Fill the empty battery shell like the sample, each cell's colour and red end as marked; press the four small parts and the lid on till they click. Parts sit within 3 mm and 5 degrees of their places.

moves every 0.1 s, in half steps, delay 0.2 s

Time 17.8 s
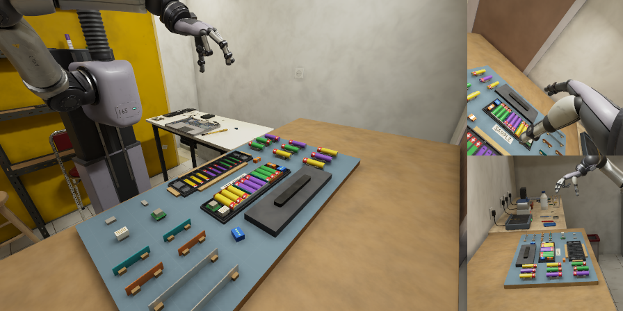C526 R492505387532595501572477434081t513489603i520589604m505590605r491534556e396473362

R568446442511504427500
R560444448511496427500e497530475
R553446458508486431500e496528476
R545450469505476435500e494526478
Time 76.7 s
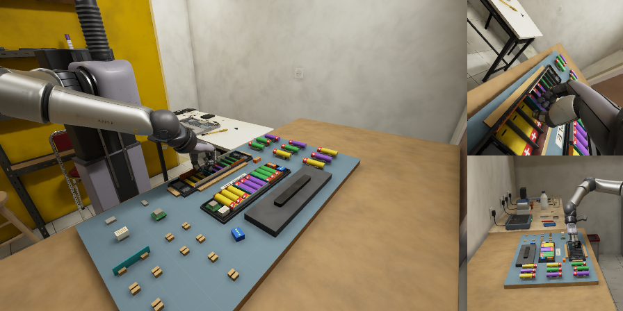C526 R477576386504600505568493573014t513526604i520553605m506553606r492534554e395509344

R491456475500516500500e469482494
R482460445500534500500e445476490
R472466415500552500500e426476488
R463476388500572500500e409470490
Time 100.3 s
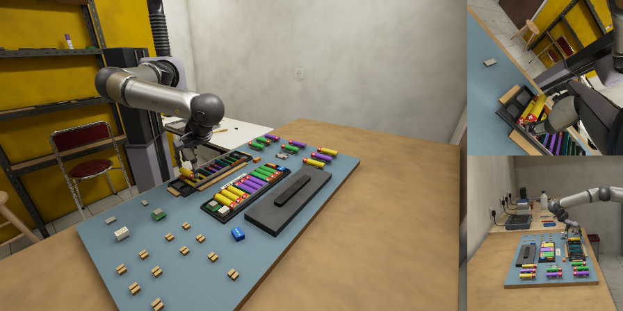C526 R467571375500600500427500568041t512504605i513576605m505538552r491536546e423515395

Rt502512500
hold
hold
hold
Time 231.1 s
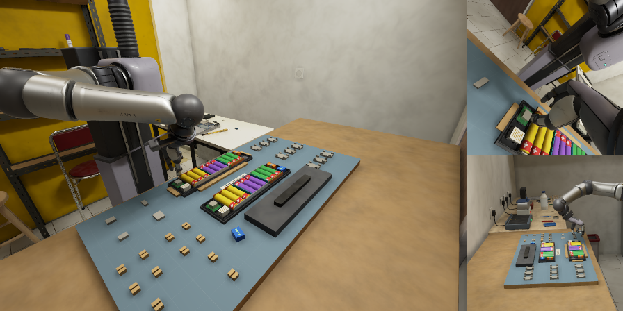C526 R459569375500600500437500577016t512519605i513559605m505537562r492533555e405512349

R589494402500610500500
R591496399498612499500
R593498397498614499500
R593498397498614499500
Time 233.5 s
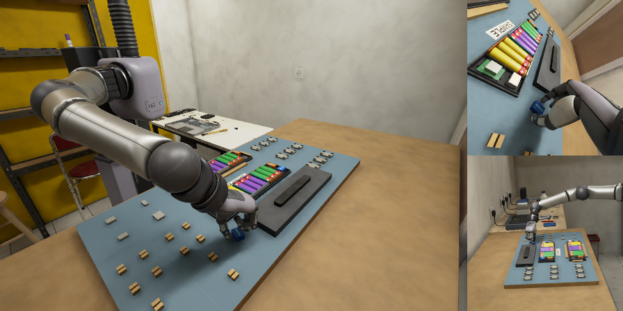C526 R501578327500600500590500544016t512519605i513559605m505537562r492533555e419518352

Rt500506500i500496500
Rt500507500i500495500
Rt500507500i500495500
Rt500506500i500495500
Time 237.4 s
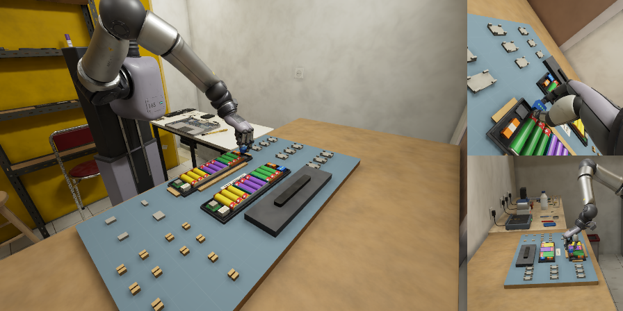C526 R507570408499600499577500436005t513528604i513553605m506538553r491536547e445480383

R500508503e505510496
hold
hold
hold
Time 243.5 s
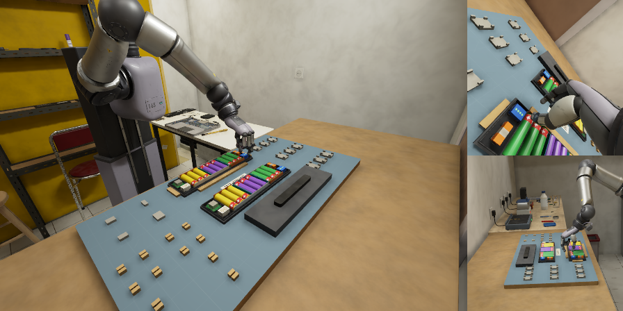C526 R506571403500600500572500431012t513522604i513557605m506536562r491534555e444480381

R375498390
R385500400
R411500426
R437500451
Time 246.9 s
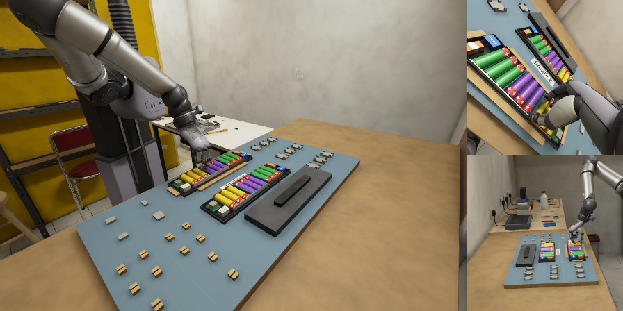C526 R474572389490599511570515430012t513522604i513557605m506536562r491534556e417476365

R469502488460582479500
R456504494465570483500
R454506497473552489500
R464504500484530495500
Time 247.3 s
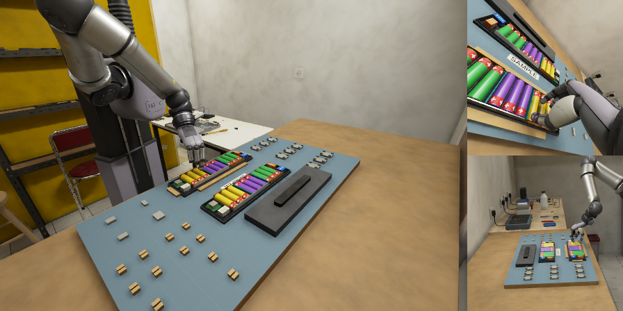C526 R472572386501600496540496408012t513522604i513557605m506536562r491534556e427476370

R477504500
R492508501
R497514500
R503512500
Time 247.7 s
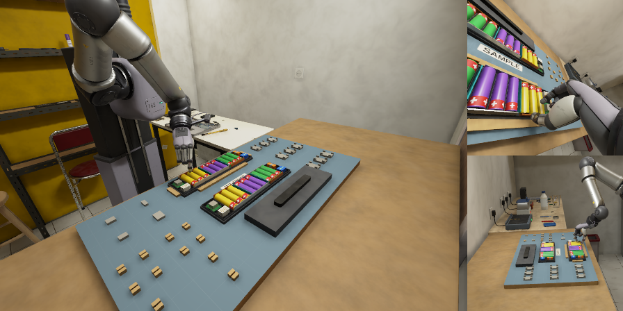C526 R466573385503599484518483403012t513522604i513557605m506536562r491534556e435477374

R505508496
hold
R503498500
R499490502
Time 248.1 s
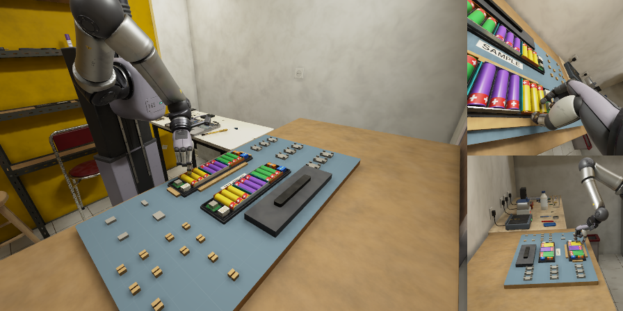C526 R466575385503599483517483403012t513522604i513557605m506536562r491534556e436478374

R500482503
R514478498503492500500
R532478492504480501500
R546480480510456503500e442488467
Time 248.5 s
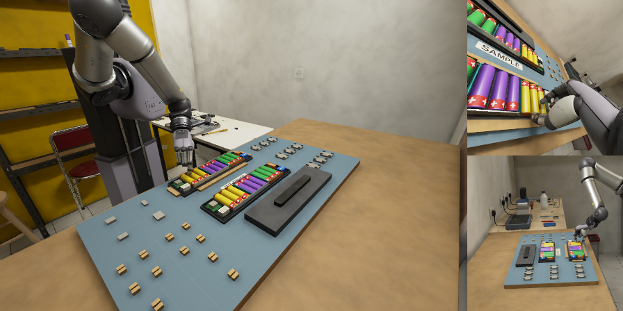C526 R467574384503599483518483403013t513521604i513557605m506536562r491534556e435478374

R549484470515436507500
R545486464518420509500
R534490466518416509500
R525494474514428508500
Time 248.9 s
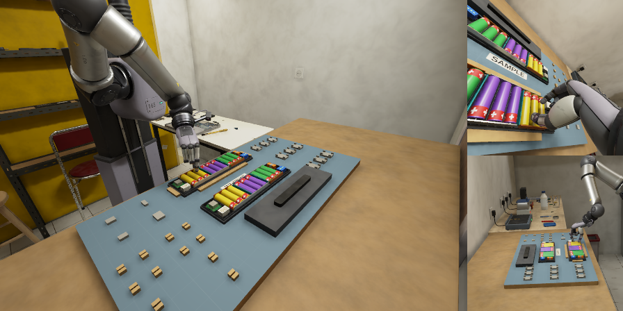C526 R472571382504599489535488407013t513521604i513557605m506536562r491534556e428476371

R517496485509448507500
R509498495506470505500
R506498499503484502500
hold
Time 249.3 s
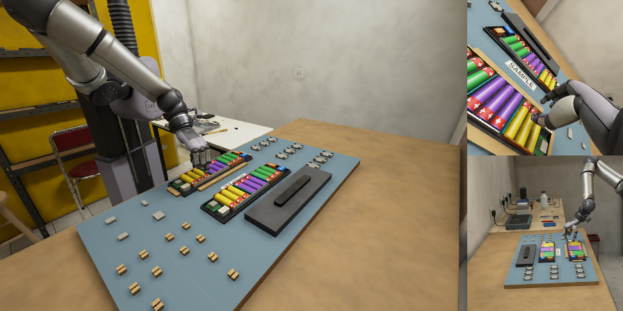C526 R477570377501600499569498427013t513521604i513557605m506536562r491534556e414476364

hold
hold
hold
Rt500499500i500502500m499500501
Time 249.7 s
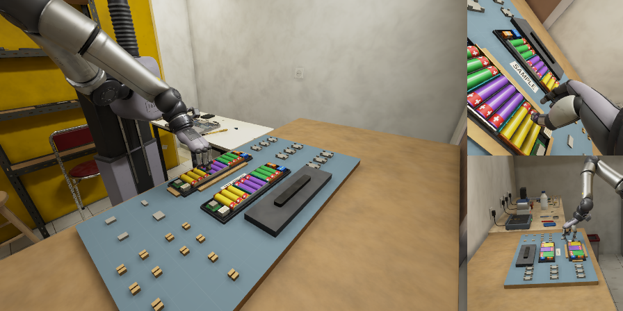C526 R477570377500600500574500432013t513521604i513557605m506536562r491534556e412476363

Rt499493502i500510502m499501510r500499504
Rt499481501i500521501m498511528r500500520
Rt500474499i503525499m498535539r499521541
Rt501476497i503521497m498546531r498552540
Ri505512497m500541513r499553523
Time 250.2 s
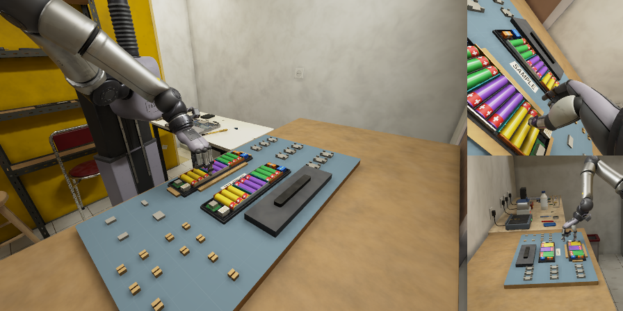C526 R477570377500600500574500432035t512509606i513573607m504541583r491532570e412476363

Rm501523502r500535504
Rr500514499
hold
Ri500503499
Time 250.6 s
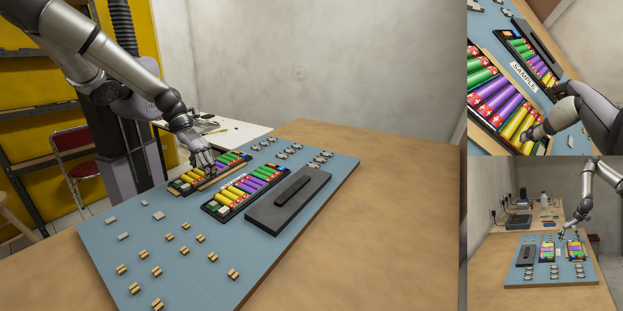C526 R477570377500600500574500432081t513490603i518586605m504588606r490587603e412476363

hold
Rt500505501i500499500m500498499r500498500
R508492499t500516502i500490501m500490500r500489500
R522486494t500517501i500489500m500488500r500489500
R550482488t500514500m500488500r500490499
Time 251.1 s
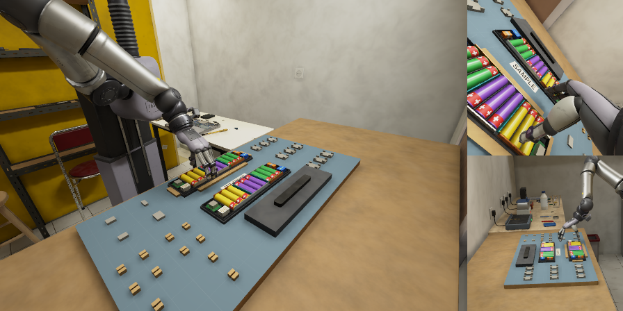C526 R477570377500600500574500432081t513491603i518586605m504588605r490589603e412476363

R577484479t500512500i500493499m500488500r500490500
R607488469i500489500m500488500r500489500
R628492462500502500500t500504500i500492500
R640494460t500507500i500499500m500501500r500495500
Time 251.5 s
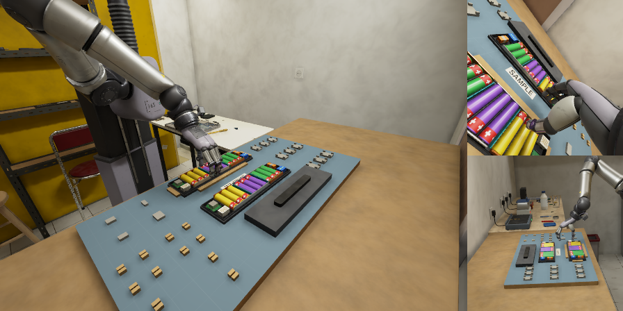C526 R483568375500600500574500432052t513509604i518574605m504573605r490575602e415475365

R647496457t499500500i500498500m500498500r500498500e593538527
R649498458498500499500t499500500r500495500e593552524
R647500457t500504499i500494499m500495499e593564524
R640502460t500499500i500499500m500499500e587572525
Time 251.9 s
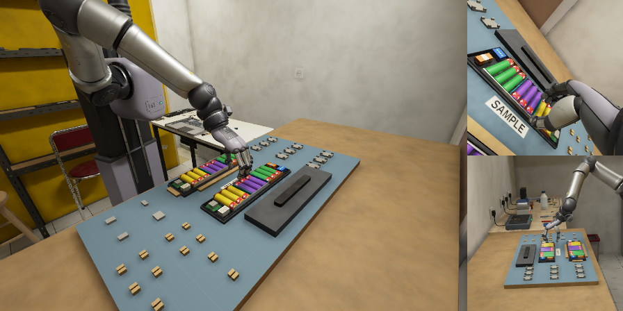C526 R504567368499600501573501432039t513516605i518567605m504567605r490567602e428477369

R628506462t501504500i500498500m500499500e582576528
R600508472t500499500m500499500e564572522
R572508480t500503500i500498500e547558518
R540506488t500499500i500499500
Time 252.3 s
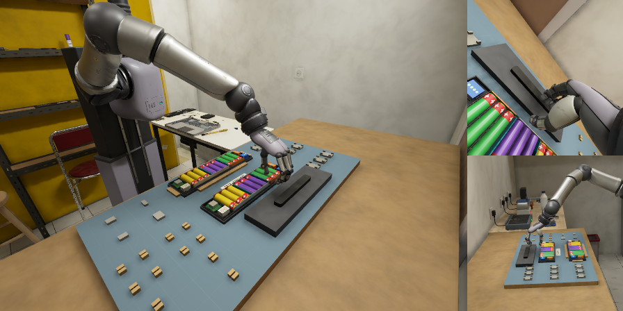C526 R524567362499600500573501432035t512517604i518564605m504564605r490563602e442488373

hold
R506500499t500498500
hold
hold
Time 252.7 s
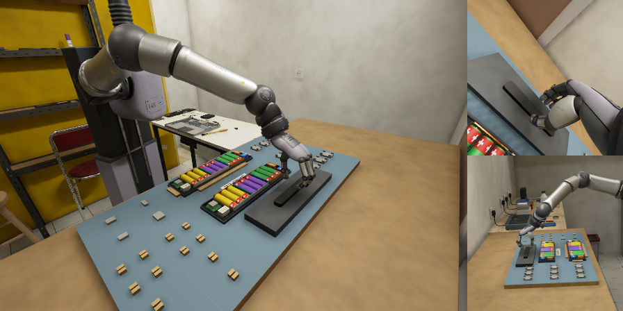C526 R536569358500600500573500432032t513517604i518562605m504563605r490563602e448495375

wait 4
R498496503
hold
hold
hold
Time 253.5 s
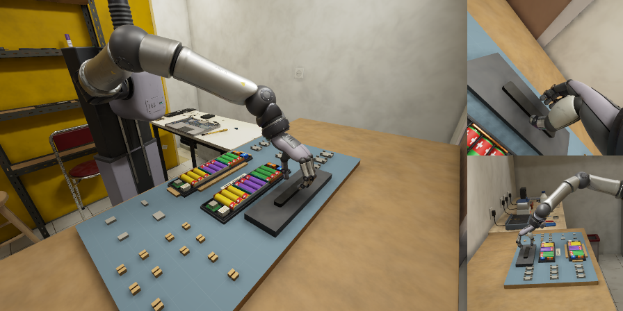C526 R536569358500600500573500432034t513516604i518562605m504563605r490563602e449496375

R497508500
R497520500
R497530500
R499530502
R499524502
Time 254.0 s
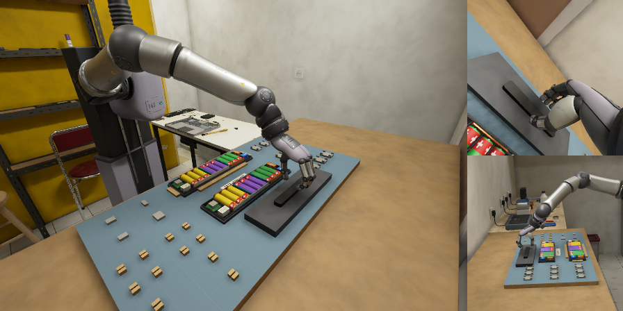C526 R535570358500600500573500432034t513516604i518562605m504563605r490563602e449496375

R499516502
hold
hold
hold
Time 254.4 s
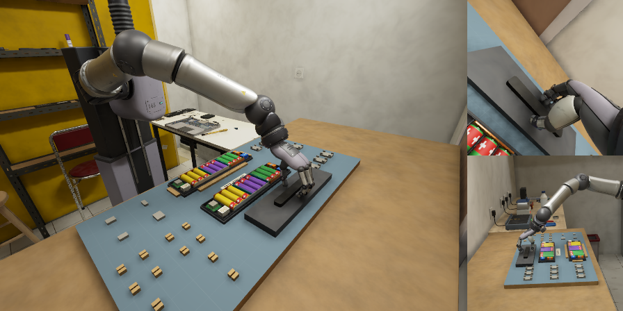C526 R535575358500600500573500432034t513516604i518562605m504563605r490563602e450498376

Rt500504500i500496500m499496500r500495500
Rt500505500i500495500
Ri500495500m500495500r500494500
Rt500504500i500495500m500495500r500494500
Rt500504500i500495500m500495500r500494500
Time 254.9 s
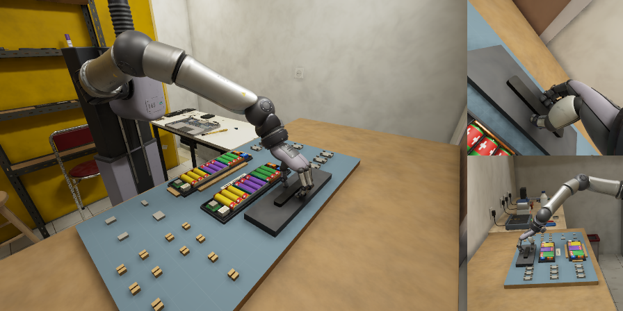C526 R535575358500600500573500432028t513519604i518559605m503560605r490559602e450498376

Rt500504500i500495500m500495500r500494500
Rt500499500i500494500m500495500r500494500
Ri500494500m500495500r500499499
Ri500499500m500495500
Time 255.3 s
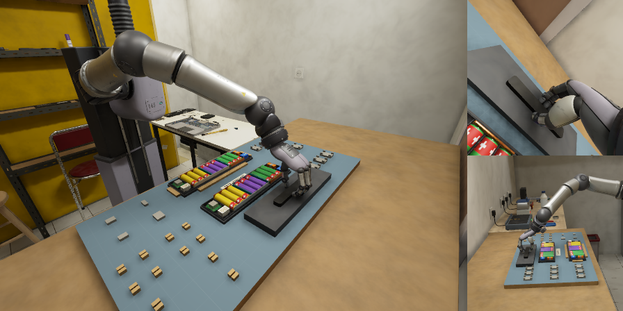C526 R535575358500600500573500432019t513522605i518554606m503554605r490553603e450498376

Rt500503500i500498500m501500500r500499499
Rt500508498i500496498m500500499r500499500
Rt501513497i500493497m500498498
Rt501515496i500491497m500496498r500498500
Rt501513497r500498499
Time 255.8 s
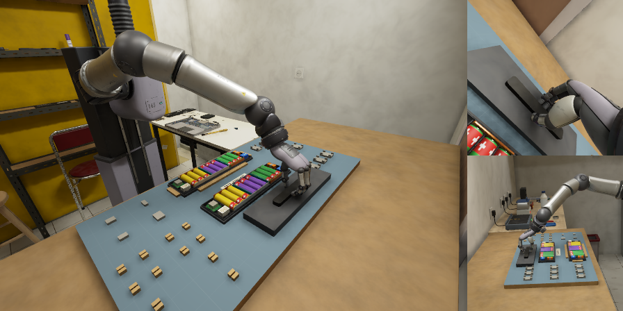C526 R535575358500600500573500432017t513522604i518551606m503551605r490551602e450498376

Rr500497499
hold
Ri499492497r500498499
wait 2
R499490504
R500480503
R500468503
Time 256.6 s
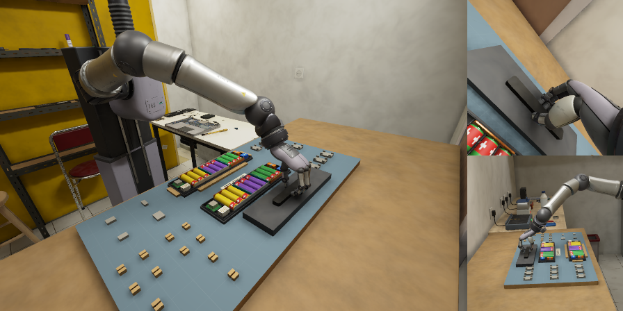C526 R535575358500600500573500432016t513522605i518550605m503551605r489550602e450498376

R498460503
R488462509
R474468518
R449478534e466450489
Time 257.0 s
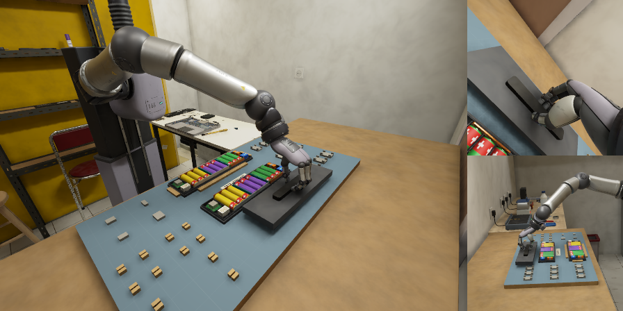C526 R535571358500600500573500432016t513522605i518550605m503550605r489550602e449496376

R425484551e453436489
R399488568500498500500e443428489
R380492579e436424494
R370494586e434428497
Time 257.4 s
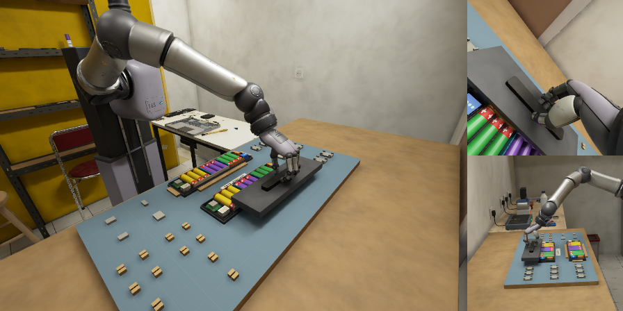C526 R528568363500600500573500432016t513522605i518550605m503550605r489550602e445489375

R365498590502498501500e436438498
R363498591e438446498
R365500590500498503500e443456499
R375498583e452464500
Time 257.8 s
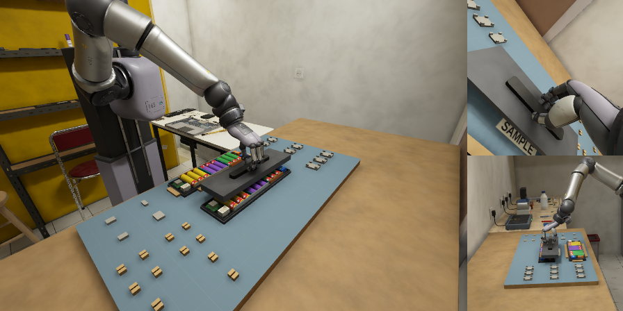C526 R508567376500600500574500433016t513522605i518550605m503550605r489550602e435478374

R388500575499498502500
R415500558
R440500542500498500500
R466506524
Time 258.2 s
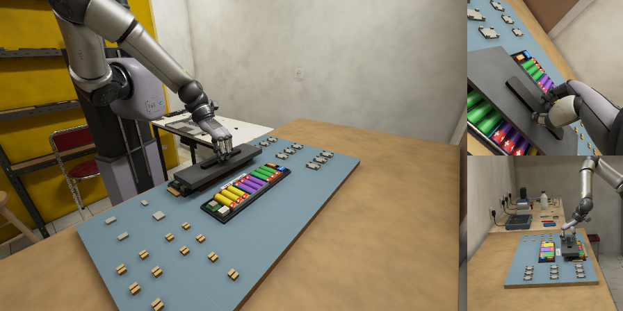C526 R491567388500600500574500433016t513522605i518550605m503550605r489550602e426471374

R483512512
hold
hold
R500502503
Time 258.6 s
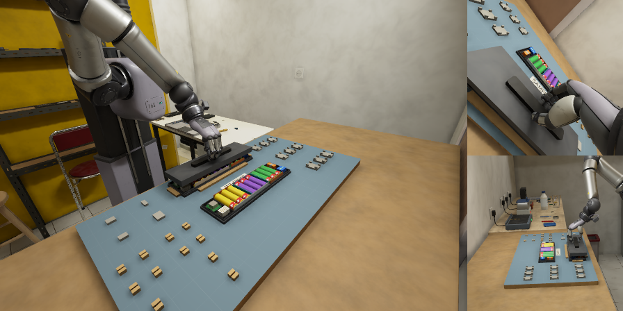C526 R483568393500600500575500434016t513522605i518550605m503550605r489550602e425470374

hold
hold
Rt500514496m500498499
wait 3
R502500501
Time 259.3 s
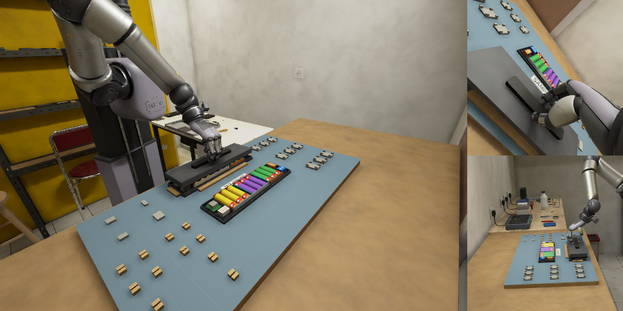C526 R483569393500600500575500434016t513522604i518550605m503551605r489550602e426471374

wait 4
R500498500
R501498496503500500500
R502498494
R502500494
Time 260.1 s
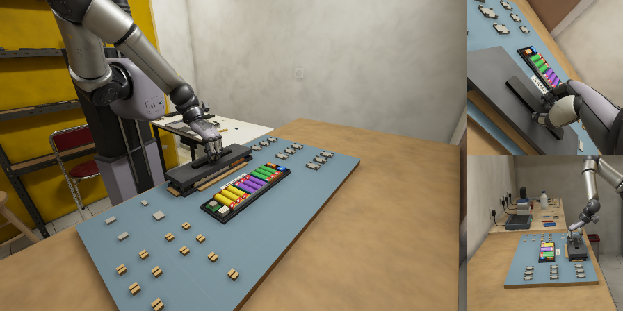C526 R483569393500600500575500434016t513522604i518550605m503551605r489550602e426471374

R501504498501500498500
R500510500
R500512503
R500512503
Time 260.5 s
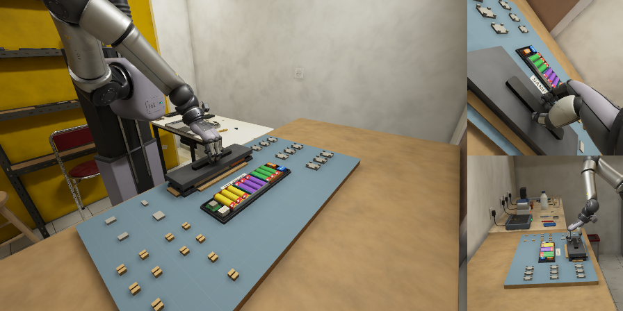C526 R483570392500600501575501434016t513522604i518550605m503551605r489550602e425471373

hold
hold
R499500502
hold
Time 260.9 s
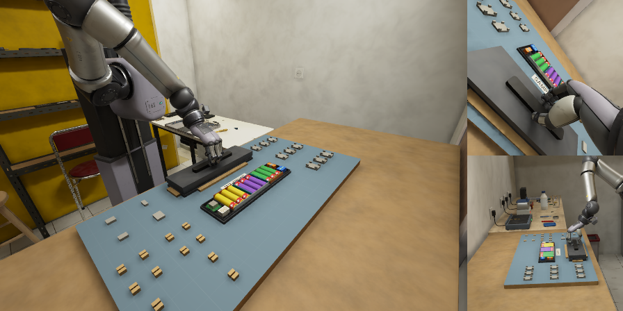C526 R484571392501600501575500434016t513522604i518550605m503551605r489550602e426473372

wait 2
R500502503
R502504501
R502506501
R502506501
R500504503502500501500
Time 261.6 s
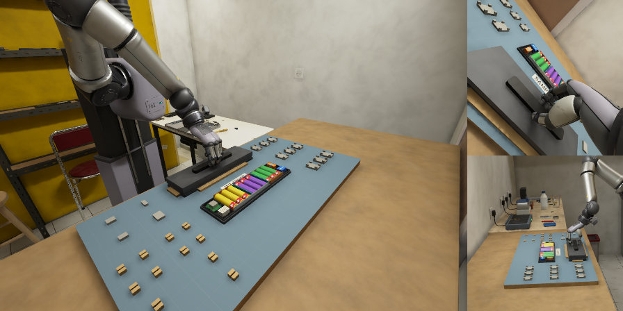C526 R483572392501600501575500434016t513522604i518550605m503551605r489550602e427473372

hold
R499500502
hold
hold
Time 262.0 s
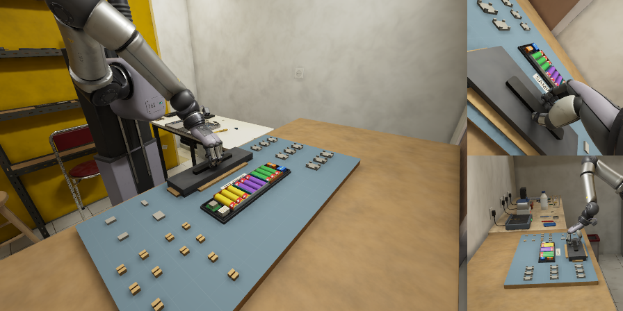C526 R484573392500600502575501434016t513522604i518550605m503551605r489550602e427474372

R500504503
R500510503
R500516503
R499520502500500500500
R499522502
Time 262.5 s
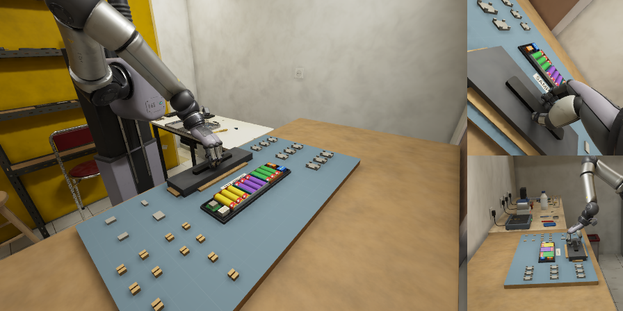C526 R484573392501600502575501434016t513522604i518550605m503551605r489550602e427474372

R499522502t501514496m500497499r500499500
hold
hold
hold
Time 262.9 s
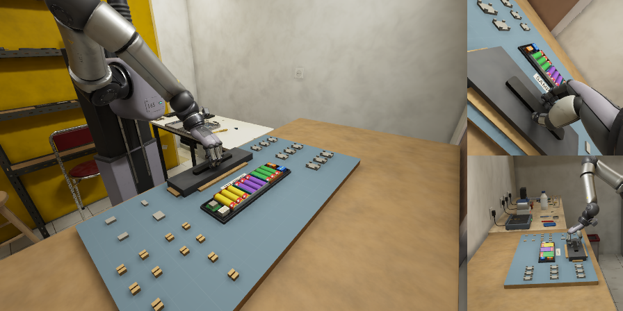C526 R484573392502600502575500434016t513522604i518550605m503551605r489550602e428475372

R499508502
R499498502t501510498i500494499
R499494502t500503500i500498500m500499500r500499500
Rt500499500i500501500m500501500r500501500
Rt500498500i500502500m500502500r500502500
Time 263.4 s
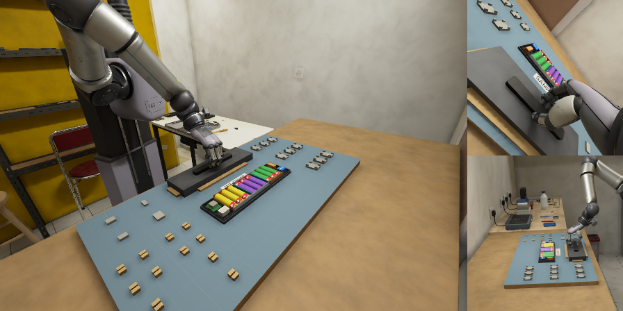C526 R484573392501600502575501434016t513522604i518550605m503551605r489550602e427474372

Rt500497500i500503500m500504500r500504500
Rt500497500i500504500m500504500r500504500
Rt500498500
Rt500501500i500505500m500504500r500505500
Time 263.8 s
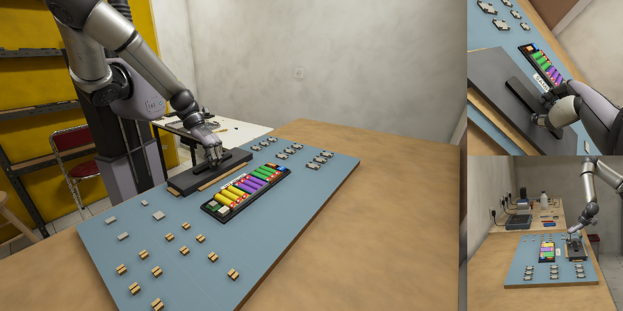C526 R483573392501600502575501434022t513519605i518553606m503554605r489553602e427474372

hold
hold
R502498501
R502486501
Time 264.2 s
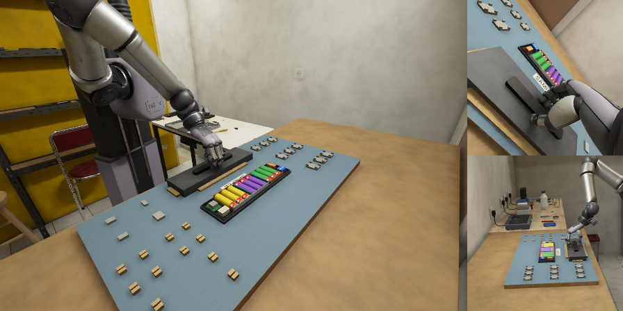C526 R483573392501600502575501434027t513519605i518558606m503558605r489559602e427474372

R500472503t500497500i500504500m500504501r500504500
R495454506t500489500i500512500m500512501r500512500
R490442510t500487500i500513500m500514500r500513500
R482434517
R476430524
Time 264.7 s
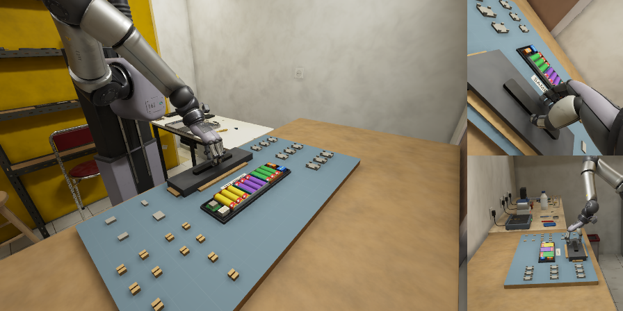C526 R483570392501600502575501434035t513516605i518563606m503563606r489564602e425472373

R471436528
R471446528
R476462522
R485476516
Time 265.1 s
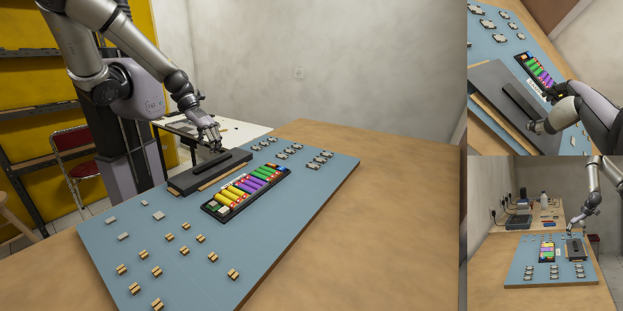C526 R480559395501600502575501434054t513506605i518572606m503573605r489573602e416465375

R493488509
R498494506
hold
hold
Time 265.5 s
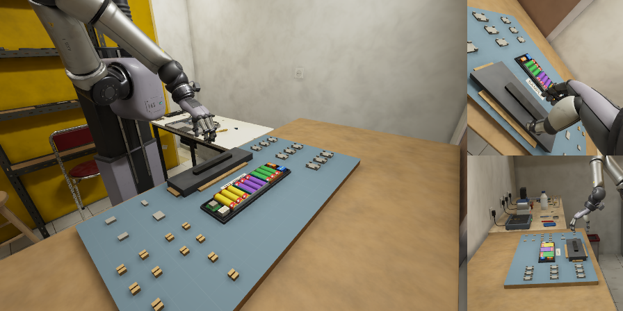C526 R477554397501600502575501434054t513506605i518572606m503573605r489573602e412463377

hold
hold
hold
hold
